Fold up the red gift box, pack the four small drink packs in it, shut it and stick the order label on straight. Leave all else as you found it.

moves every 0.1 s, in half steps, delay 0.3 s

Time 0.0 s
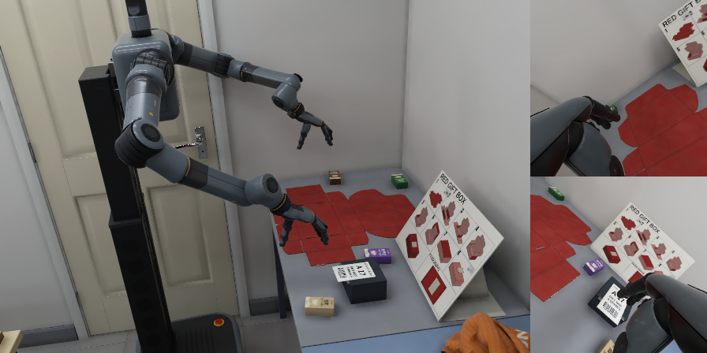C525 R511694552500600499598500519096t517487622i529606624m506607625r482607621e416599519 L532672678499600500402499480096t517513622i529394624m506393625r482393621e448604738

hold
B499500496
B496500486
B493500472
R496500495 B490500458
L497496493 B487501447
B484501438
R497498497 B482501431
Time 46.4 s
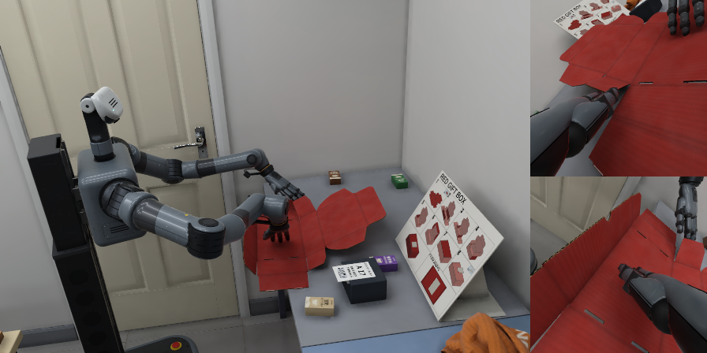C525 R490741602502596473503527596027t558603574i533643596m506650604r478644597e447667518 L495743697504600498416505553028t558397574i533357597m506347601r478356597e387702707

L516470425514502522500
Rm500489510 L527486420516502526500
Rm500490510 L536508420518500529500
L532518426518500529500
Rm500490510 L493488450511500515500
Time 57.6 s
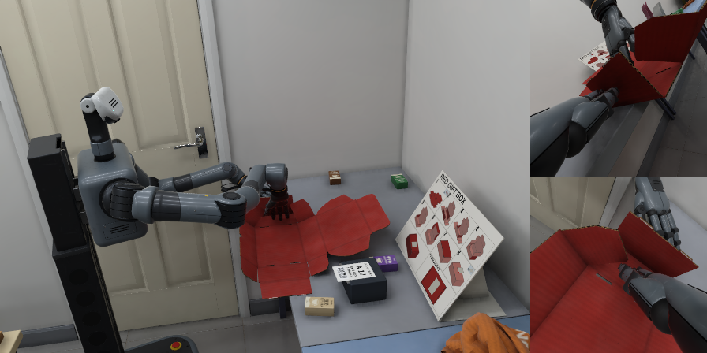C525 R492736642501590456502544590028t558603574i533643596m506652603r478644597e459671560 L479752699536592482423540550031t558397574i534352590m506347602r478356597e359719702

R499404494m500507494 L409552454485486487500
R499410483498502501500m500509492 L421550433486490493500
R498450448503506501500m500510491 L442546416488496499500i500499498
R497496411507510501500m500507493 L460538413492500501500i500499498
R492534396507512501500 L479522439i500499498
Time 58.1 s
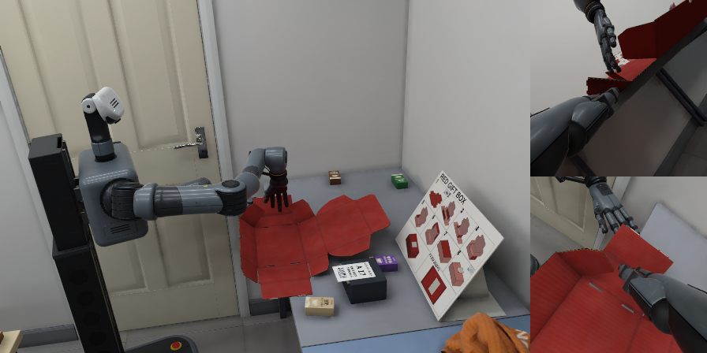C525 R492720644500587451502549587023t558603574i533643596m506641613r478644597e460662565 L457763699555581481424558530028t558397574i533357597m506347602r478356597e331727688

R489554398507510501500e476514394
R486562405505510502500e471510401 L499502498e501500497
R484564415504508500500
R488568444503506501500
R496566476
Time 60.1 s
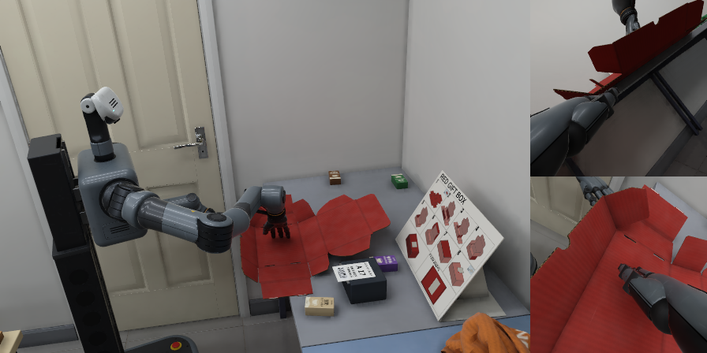C525 R488739609496593463513537592030t558603574i533643596m506656597r478644597e452668526 L448771682556580477424560525027t558397574i533360600m506347602r478356597e322728676

Rm500490511 L531498497500498500500
L545496493500496500500
Rm500490511 L549496491500496500500
L540474495503500501500
Rm500489512 L521434497507508501500
L523426507515518500500
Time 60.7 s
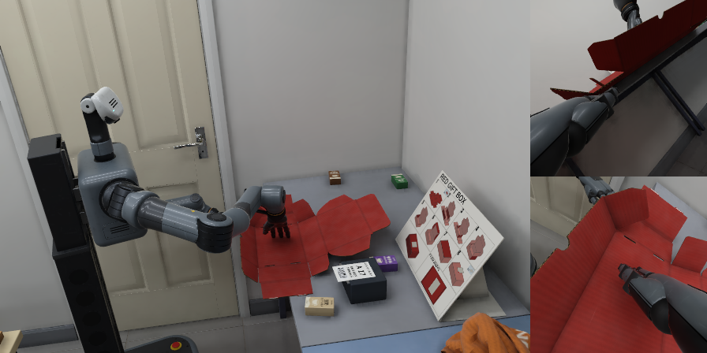C525 R488739609496593463513537592030t558603574i533643596m506655598r478644597e452668526 L453771682556580478424560524027t558397574i533360600m506347602r478356597e326729676

Rm500488512 L549448517524528496500i500498497
Rm500488513 L573464520524532500500
L583466513517528514500m500499499
Rm500488513 L574462495508520527500i501495494e612476544
Rm500487513 L556458474501514532500i501495493m500498498
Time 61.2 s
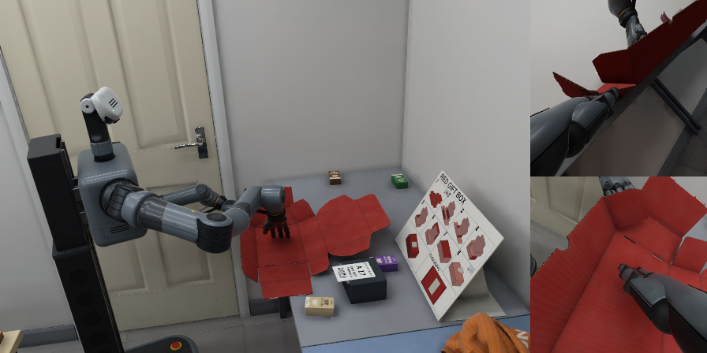C525 R488739610496593463513537592029t558603574i533643596m506655599r478644597e452668526 L463758683554582480428557540026t558397574i533361601m506348602r478356597e335729685

L536464458499510527500i501494492m500500499
R498516490486500504500 L517478446498506514500i501494491
L497492473497498503500i501494491m500501501
L475498531498492501500i501494490
R498508501 L464496576500490500500i501495491
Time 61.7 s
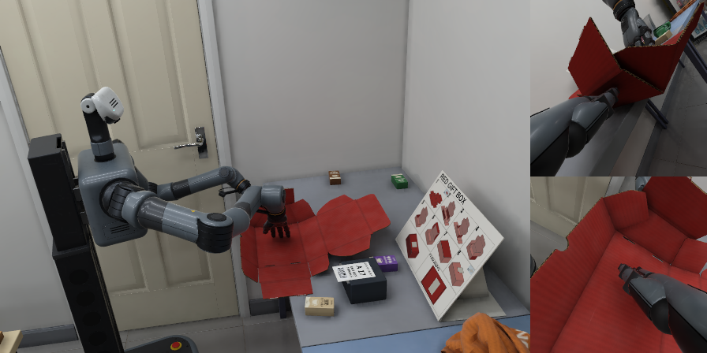C525 R488738610496593464513537592029t558603574i533643596m506654601r478644597e452668526 L479748680531592478428538558027t558397574i533361602m506347601r478356597e361722697

R500488515m500487513 L471486590498488501500i501496492
R508470507491504504500 L490462584497486503500i501496492
R516456477501508502500m500491508 L514434570498482505500i500499500
R527460439514516498500m500501499 L529410555497482508500i500502504
R539482406526526495500m500510490e445466413 L534398542498484510500i500503506
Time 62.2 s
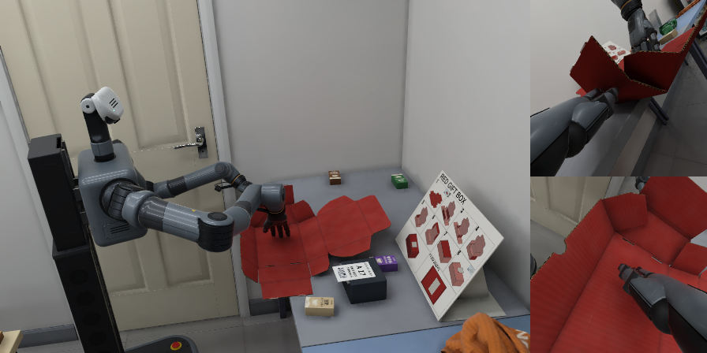C525 R488737611496592462513538591026t558603574i533643596m506648607r478644597e453668527 L473745690531593479423538552029t558397574i534355591m506347602r478356597e355722700

R546502387533532491500m500512488 L538396516501490513500
R546512383534532489500 L543402483506500517500i500502504
R546518383534532487500m500504496 L541420446512512521500i500502503
R547520385532532483500 L534442414517522523500
R544522384529532482500 L525466396520530524500
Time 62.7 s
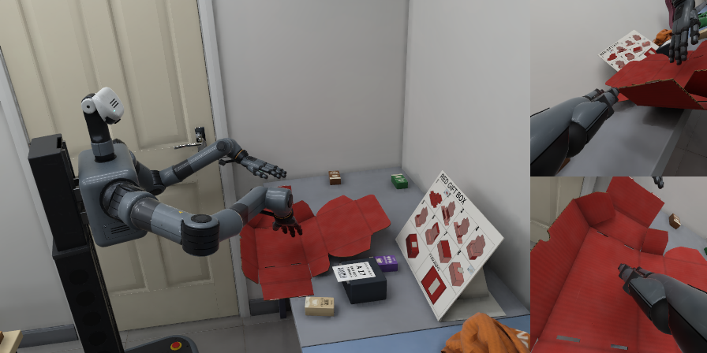C525 R497730594493598480531522593027t558603574i533643596m506649606r478644597e442660511 L480722703526595480414532540029t558397574i534355593m506347602r478356597e366713709

R544522384527532481500 L519488386521534523500e584460467
R534518410519524483500 L513508382522536521500e574468455
R516508458509512491500 L508522382523536518500
R503502492 L504538388525538517500
L499552395527538516500
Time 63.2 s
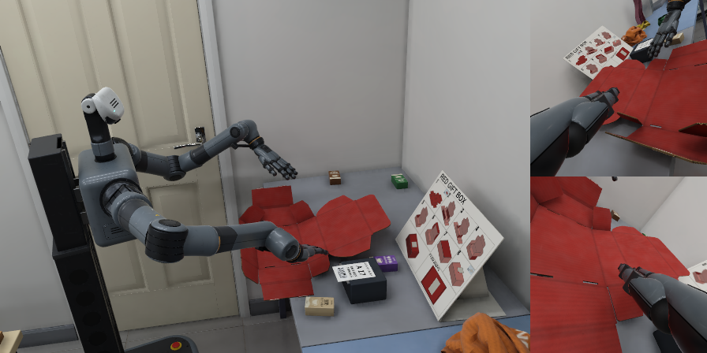C525 R510736564506599510558488581029t558603574i533643596m506653601r478644597e426653497 L488708681501600493421505561028t558397574i533357597m506347602r478356597e390699707

L492566405528538514500
L487582418530538513500
L485588443525528511500
L491582471513516505500
L494570496
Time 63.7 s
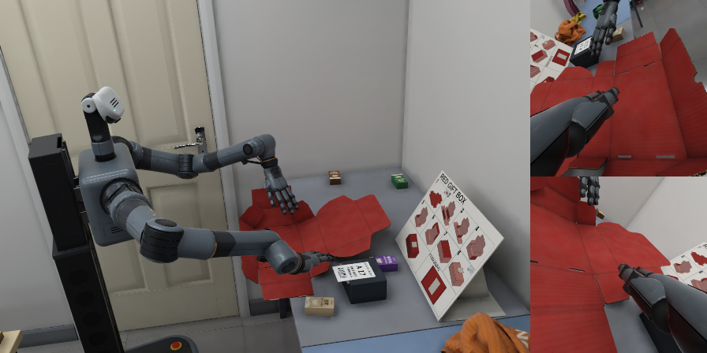C525 R513737559511598514561482577029t558603574i533643596m506653602r478644597e424653496 L489720652486597521449475582028t558397574i533357596m506347602r478356597e406692693

L494558511
L496538520
L500526529
L508518536m500503504
L510514542507498506500m500507509
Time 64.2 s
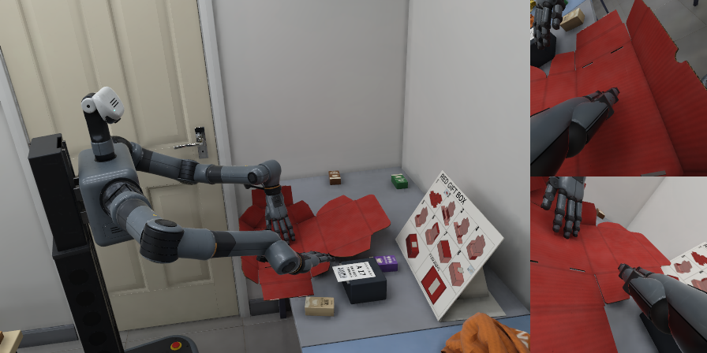C525 R512737559511598514561483577029t558603574i533643596m506653602r478644597e424653496 L486740645486593534463463585029t558397574i533357596m506346599r478356597e407695687

R503500501 L506512537m500508511
L500510524m500510513
Lm500511514
Li500501501m500511514
Lm500512515r500502502
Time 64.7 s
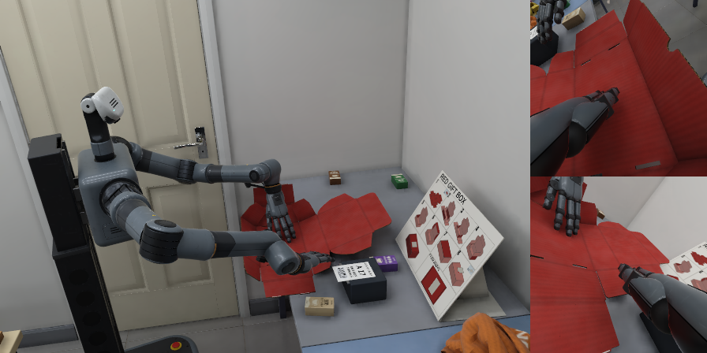C525 R512737558511598514561482577029t558603574i533643596m506653602r478644597e424653496 L487742652487594531463466587032t558397574i533357596m506340591r478355596e405696690

Lm500514516
Lm500515517
R502502504 Lm500516518
R502502505 Lm500517519
Lm500518519r500499499
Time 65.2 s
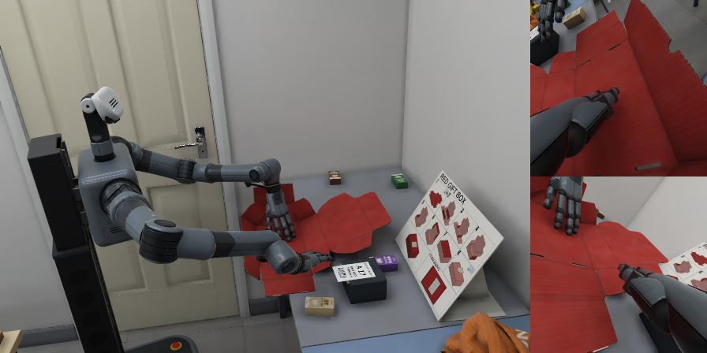C525 R512737558511598514561482577029t558603574i533643596m506653602r478644597e424653496 L487741652488594531463466587031t558397574i533358596m506341593r478356597e405696690

Lm500519519
Lm500517518
Lm500518518
Lm500518518
R498526501497498499500 L497516517m500519518
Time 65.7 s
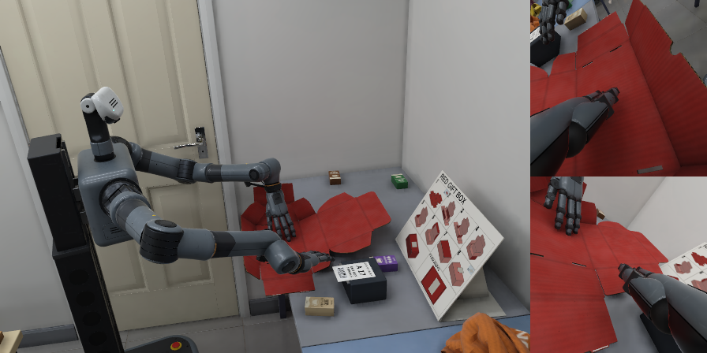C525 R512737559511598514561482577029t558603574i533643596m506653602r478644597e425653496 L488741652488594531463467587030t558397574i533358597m506344597r478356597e405696690

R491570504495492498500 L496516526m500519518
R499586513 L495518528m500519518
R526566523501502502500e534550522 Lm500519517
R524530529500504504500 Lm500520518
R495496528494502507500
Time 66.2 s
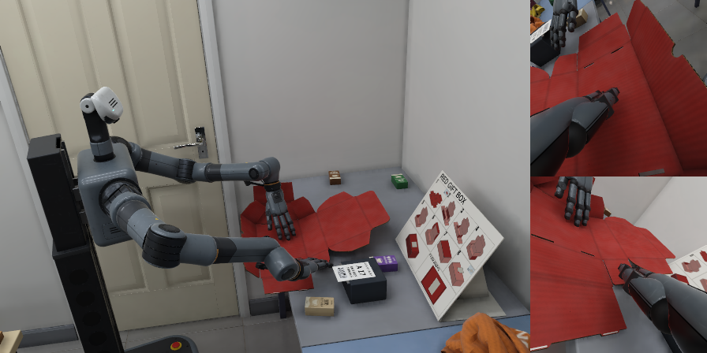C525 R511746559511599512559484579029t558603574i533643596m506653602r478644597e426656497 L487741654489595530463468587029t558397574i533358597m506346600r478356597e404696691

R470468525489502509500i500499502
R462442522485500511500i500498502
R464430527483498512500i500498503 Lm500516514
R473428543484496514500m500502497
R483434558482496515500
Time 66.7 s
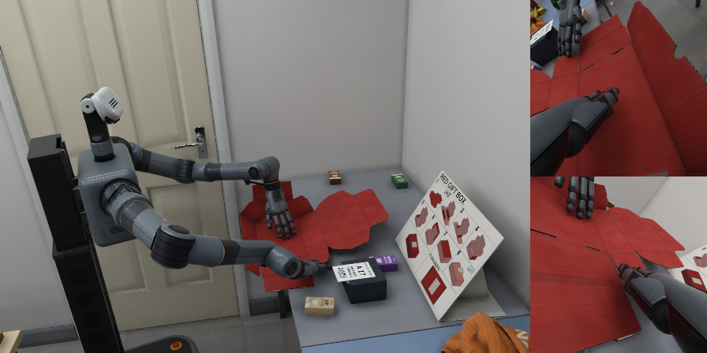C525 R510747565506600508562490578028t558603574i534644595m506651604r478644597e430659499 L488740655489595530462469587027t558397574i533358597m506349603r478356597e404696692

R494446573481498515500i500497503m500503496 Lm500515513
R505466583478498519500i499496504
R517484591473498523500i500496503m500502497e581536567 Lm500514513
R522508593470496527500i500497503m500505495e593542594 Lm500513512
R522536591466494531500i499496505m500507492e592546616
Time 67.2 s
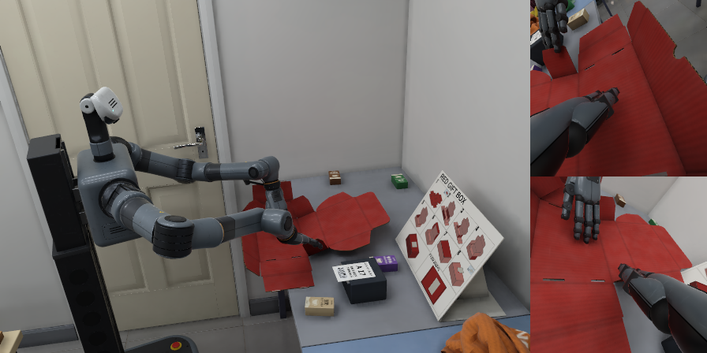C525 R504730578494599492562510578028t558603574i533644595m506651603r478644597e431653501 L487740655489595530462468587027t558397574i533358597m506349603r478356597e404696692

R493526571472492526500i499495507m500509490e562524588 Lm500512511
R460480529487494510500i499494507m500504495 Lm500512510
R434434504504496498500i500498502 Lm500512511
R423426495511498495500i500500501m500501500 L495518504
R446446492520496500500i500501500m500498502 L497518503
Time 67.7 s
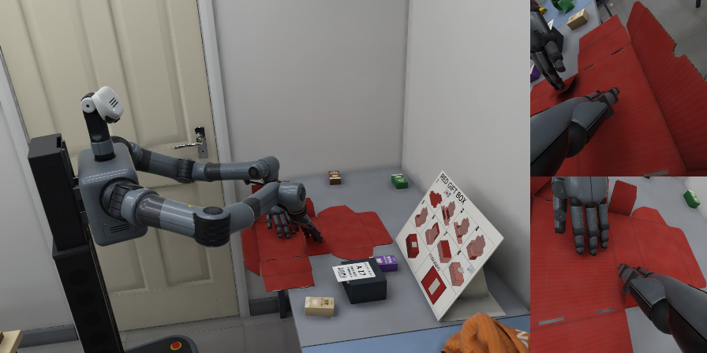C525 R505730598475592468557540572030t558603574i533643596m506655599r478644597e451662523 L487741655489595529462469587028t558397574i533358597m506348603r478356597e404696692

R484476490535488510500m500497503
R509500476549484515500
R516514462558486516500 L499520507m500511511
R504524441558494511500i500500499
R485530419553502507500
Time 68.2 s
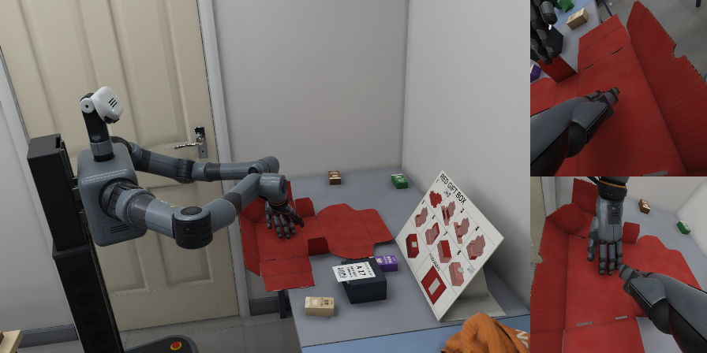C525 R492717596476596487551524583028t558603574i533642598m506653601r478644597e442654510 L487741655489595530462468587028t558397574i533358597m506348602r478356597e404696692

R471532412542510501500i500500499 Lm500511510
R466530421529514496500i500499500
R465526437516512493500i500503496 Lm500510510
R468522449509510491500 Lm500510510
R476518462506508493500i501505494
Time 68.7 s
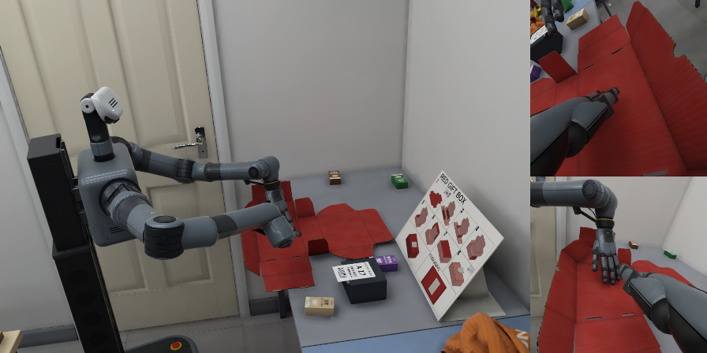C525 R487723579471591530549487586026t558603574i533639601m506653601r478644597e426651498 L487741655489595530462468587028t558397574i533358597m506348603r478356597e404696692

R487512477 Lm500510510
R495508489500502500500 Lm500510510
R495508494500502500500e489502496
R494510496i500499500e485512491
R492510493502502499500e482518489 Lm500509510
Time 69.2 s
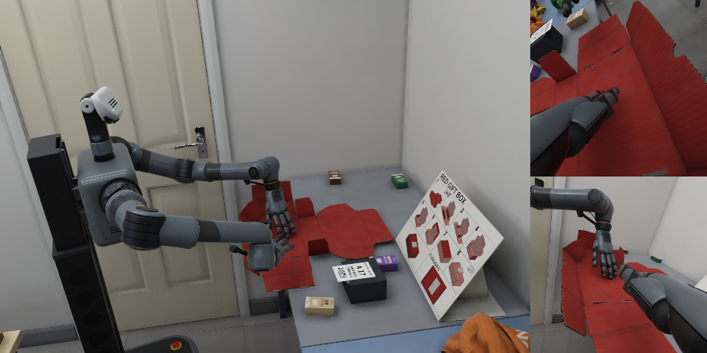C525 R481727568479590539554477581027t558603574i533640600m506653601r478644597e417642494 L487741655489595530462468587028t558397574i533358597m506348602r478356597e404696692

R494506487e480510489
R493506484501504497500i501505494e479502492
R489510485500504496500e476500491 Lm500508509
R486512484500504496500e473506488 Lm500509509
R476518476501506493500e445526475 Lm500509509
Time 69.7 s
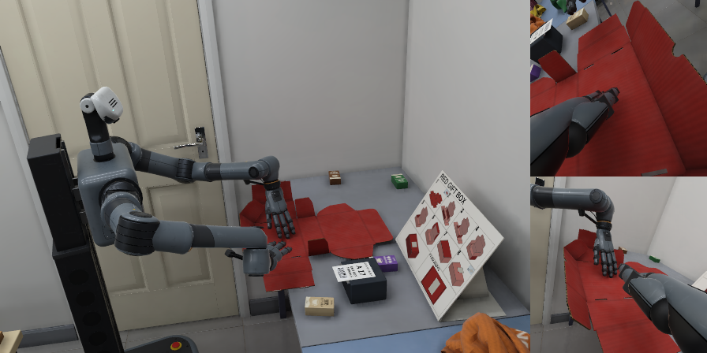C525 R478728566482590540555476580025t558603574i533637604m506653601r478644597e413644492 L487741656489595530462468587028t558397574i533358597m506347602r478356597e404696692

R449532455500510485500e391558459
R428544443498514477500i500499500e353574461 Lm500508508
R421550448494514472500i500503496e341572480 Lm500509509
R423558465492510473500e352576503 Lm500510509
R423572491492504473500e369582522
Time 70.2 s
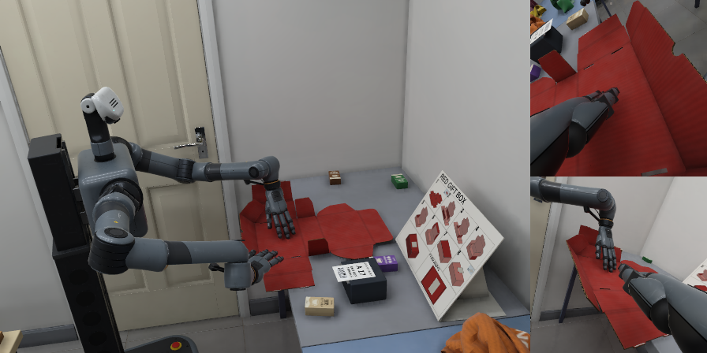C525 R469734557494591541557470576027t558603574i533640600m506653601r478644597e398650486 L487741656489595529462468587028t558397574i533358597m506347601r478356597e404696692

R432584520493496475500e409576528
R451586553495486480500e472566519
R472572563499482487500i500499500e515552509
R491538537498488496500e516526502
R499510512e504506500
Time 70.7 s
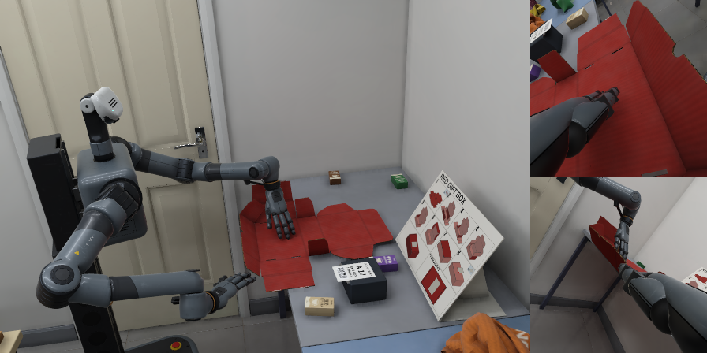C525 R449752553520591536551459576027t558603574i533640600m506653601r478644597e361672486 L487741655489595530462468587028t558397574i533358597m506348601r478356597e404696692

Ri501505494 Lm500509510
L497518503
R504502498
R506500499
R529482502497496503500 Lm500510510
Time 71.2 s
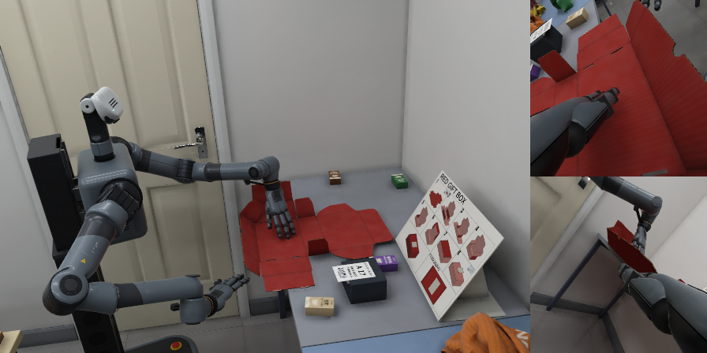C525 R447759560521591537543458580026t558603574i533638602m506653601r478644597e363679488 L487741655489595530462468587028t558397574i533358597m506347601r478356597e404696692

R558460507490490507500i500499500e592444470
R572448509483486510500i500503496
R572442509477484513500 Lm500510510
R566434514470482511500
R558428522465478514500m500501500e614400523
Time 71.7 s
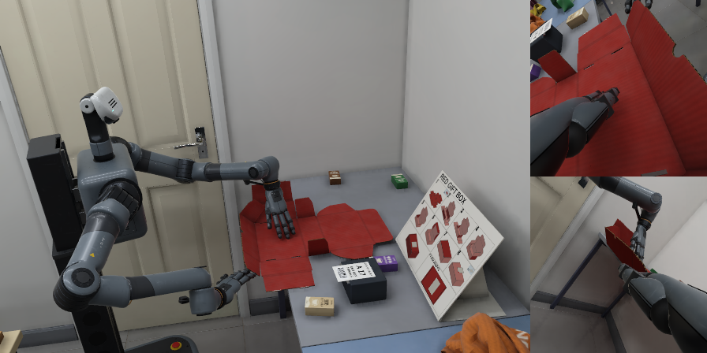C525 R454753561516593533541464584026t558603574i533638602m506653601r478644597e373674485 L487741655489595530462468587028t558397574i533358597m506347602r478356597e404696692

R548430538460476514500e605408538
R542432549456476514500i500499500m500501500 Lm500509510
R528444562454472510500i500503496m500501499
R516458574457468506500e603384620 Lm500509509
R498486578460466505500m500502498 Lm500509509
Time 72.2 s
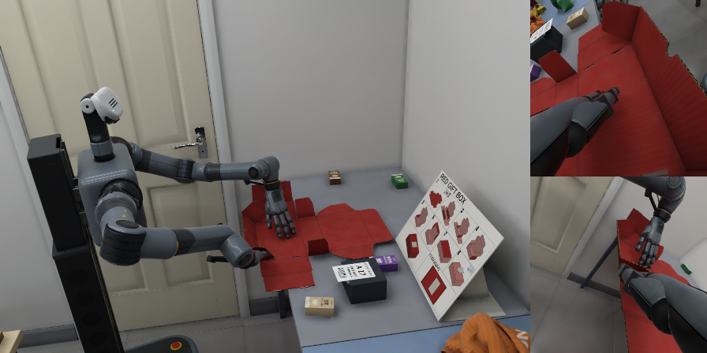C525 R468735567501600502525497597027t558603574i533640600m506652603r478644597e405647488 L487741655489595530462468587028t558397574i533358597m506348602r478356597e404696692

R482514576464464503500m500503496
R500494548483482501500e534466579 L501504493
R534448513507510501500i501504494 L508486479
R545420473522528499500m500499501 L511460466512500508500m500508508
R530420440528532498500i500500499 L508436459512500508500m500507506
